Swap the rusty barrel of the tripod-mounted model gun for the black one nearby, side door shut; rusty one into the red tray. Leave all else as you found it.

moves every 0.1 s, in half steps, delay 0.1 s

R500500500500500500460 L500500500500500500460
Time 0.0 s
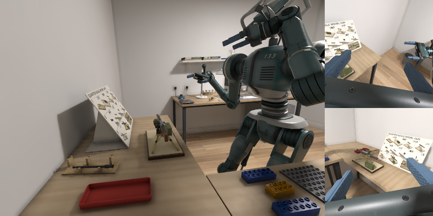C514 R558518524436507424426471560110e640569544 L579476437431529566570504571110e604516352

R493498489498496499460 L493506504498500499460
R482498472495488497460 L480514512496498499460
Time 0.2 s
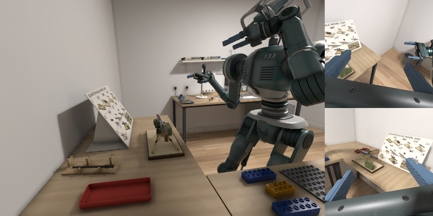C514 R558518523436507423425472559098e640569545 L578477437431530566570505571101e604516352

R466496453491480496460 L464524520493496498460
R456494439486474495460 L454532527489496497460
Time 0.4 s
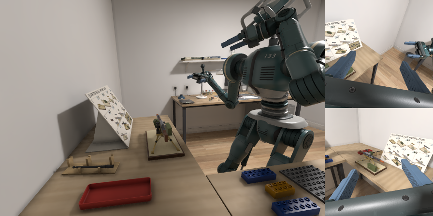C514 R555517518442505418420474555080e635569547 L574479439430532564569506572083e602516354

R452492430486470495460 L446536531487494497460
R451492428486470494460 L442540532486494495460
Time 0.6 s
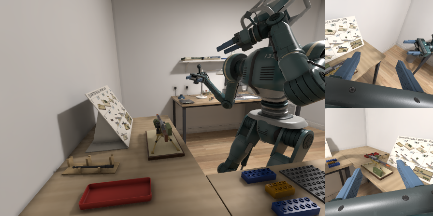C514 R550516511452502412414479546062e628569549 L569483443429536561568509573065e600516357

R451492428484470494464 L441542533486494495460
R451492428484468494500 L441540533486494495466
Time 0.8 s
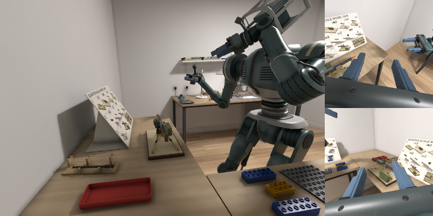C514 R544516503462497407409483537044e620569550 L562488446429541557566512574047e598516360

R451492428484468494500 L444538532487494497500
R451490428484470494500 L448534529489494497500
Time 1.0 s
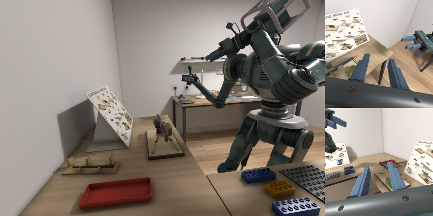C514 R539515495474493404404488527027e610568549 L556492450428544554565515575029e595516363

R454490430486470495500 L459528524491496496500
R455492434486470495500 L469522517493496498500
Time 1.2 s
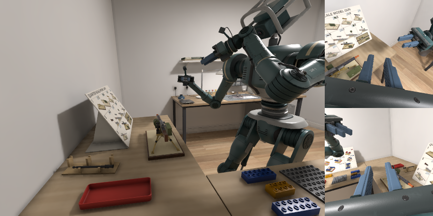C514 R534514487485488402402491516026e601567546 L551495453428548551564516575022e594515366

R462494444488474495500 L482514509496498499500
R472494458491482496500 L493504504498500501500
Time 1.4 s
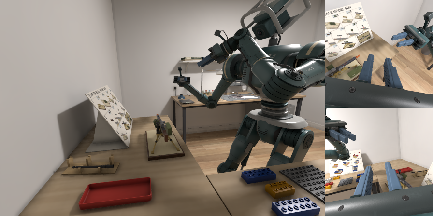C514 R530513481495483402400493506026e593566543 L549497454428549549563518575022e593515367

R482494474493490498500
hold
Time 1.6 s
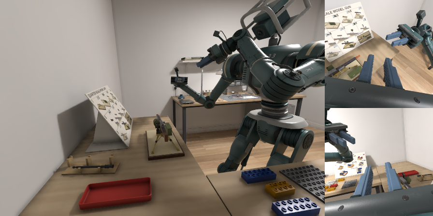C514 R528513478499481402400494502026e590565540 L549497454428549549563518575022e593515367

hold
R501500502500500500500
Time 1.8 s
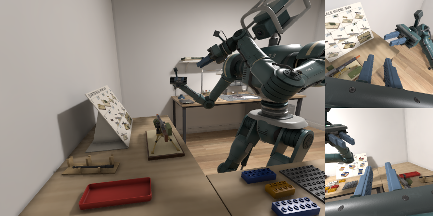C514 R527513478499481402400494502026e589565540 L549497454428549549563518575022e593515367

hold
hold
L499504502499498498500
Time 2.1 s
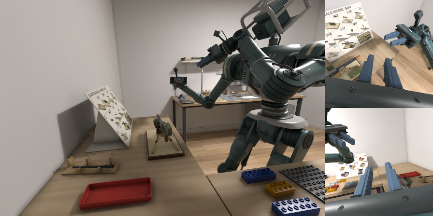C514 R527513478500481402400494502026e589565540 L549497454428549549563518575022e593515367

L494514508501496496500e498494501
L489526513502494491500e497486503
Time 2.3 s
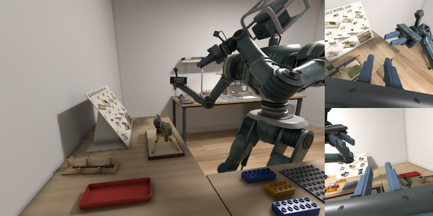C514 R527513478499481402400494502026e589565540 L548498455428550548562517576022e593515368

L484540517502492485500e496480501
L476554519502488483500e496474499
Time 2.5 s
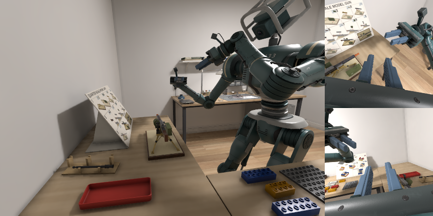C514 R527513478499481402400494502026e589565540 L546503457429553546561513578022e592513368

L469566515501482481500e494466502
L465576508502476479500e494462502
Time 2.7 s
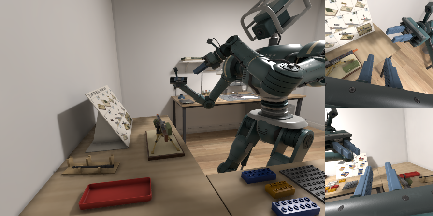C514 R527513478499481402400494502026e589565540 L543510459430558542556509582022e592509368

L460584497502472479500e495462504
R500500500 L454590482501468479500e495458505
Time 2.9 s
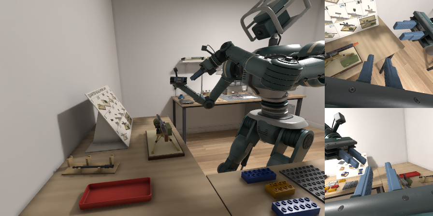C514 R527513478499481402400494502026e589565540 L539519459431563535548504588022e591505368

L449592466500462484500e498454501
L446588448501460487500e499452504
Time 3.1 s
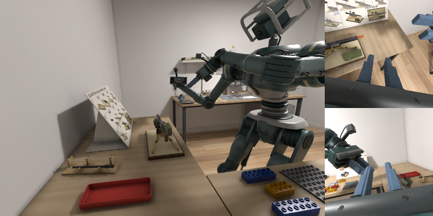C514 R527513478499481402400494502026e589565540 L533529455431568525535501594022e591500369

L447582434501460489500e501454504
L447570421500460494500e504458499
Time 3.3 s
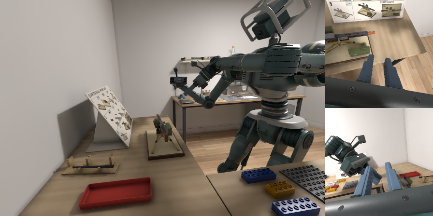C514 R527513478499481402400494502026e589566540 L527539448431571515521500598022e591495369

L450556414499460498500e503460503
L456544415500464500500e503466503
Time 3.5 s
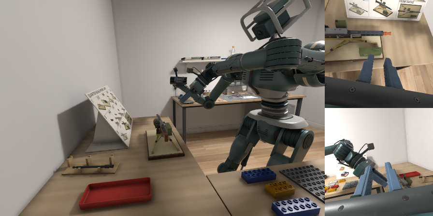C514 R527513478499481402400494502026e589565540 L522545439430571504506500600022e591491369

L462532423501470502500e504472501
L469520434499476504500e504476501
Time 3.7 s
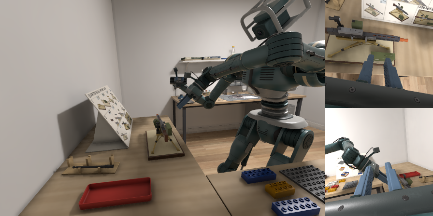C514 R527513478499481402400494502026e589565540 L517549430429571496494500600022e592488369

L479512452499482502500e502484501
L488506472501490502500e501492502
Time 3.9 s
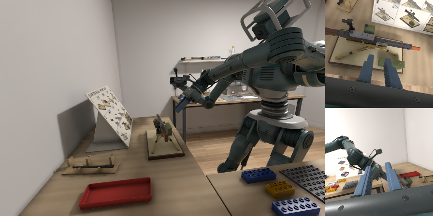C514 R527513478499481402400494502026e589565540 L515550424429570491487500599022e592486369

L497502488e501494502
hold
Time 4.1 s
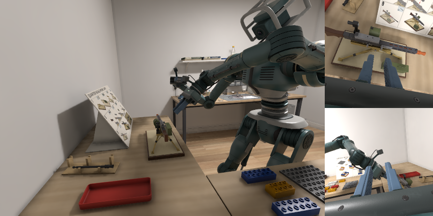C514 R527513478499481402400494502026e589565540 L514551423429569490486500599022e592485369

hold
hold
hold
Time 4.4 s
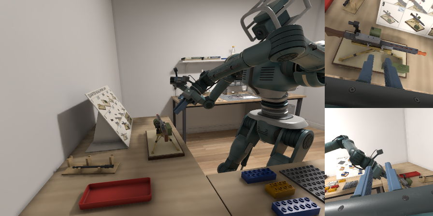C514 R527513478499481402400494502026e589565540 L514551423429569490486500599022e592485369

R499500496
R497502488502498499500
R492502477504494499500
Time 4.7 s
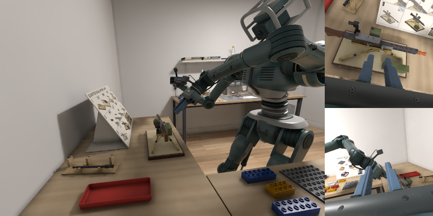C514 R527513477500481402400494502026e589565540 L514551423429569490486500599022e592485369

R489504466506490498500
R485508452508488498500
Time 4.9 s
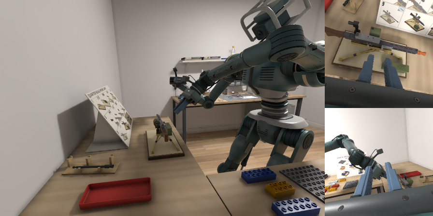C514 R526513474502482402400495498026e586564538 L514551423429569490486500599022e592485369

R482510443510486499500
R482512434514486498500e453470486
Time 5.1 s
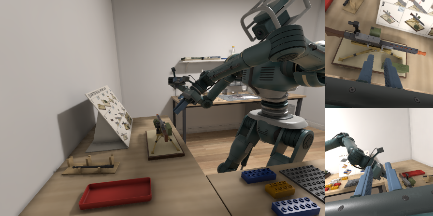C514 R525514469507485401400496493026e581562536 L514551423429569490486500599022e592485369

R482518428518484497500e450464491
R481524424521484501500e445458488
